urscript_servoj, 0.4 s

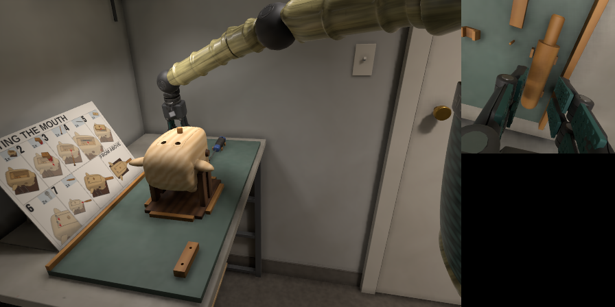R joints 85 34 49 31 -64 -63 -105, 956 -628 892, 2 -17 -99, 98 17 -1, 37. Torso joints 813. Base. Camera 293 341 1329, 37 -83 -42, -92 -39 -4
servoj([1.4870, 0.5879, 0.8615, 0.5432, -1.1083, -1.1003, -1.8291])
rq_move(170)
set_torso([0.813])
set_base([0.000, 0.000, 0.0000])

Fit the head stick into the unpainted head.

servoj([1.4332, 0.5586, 0.8678, 0.4730, -1.0835, -1.0844, -1.8594])
set_base([0.000, 0.000, 0.0002])
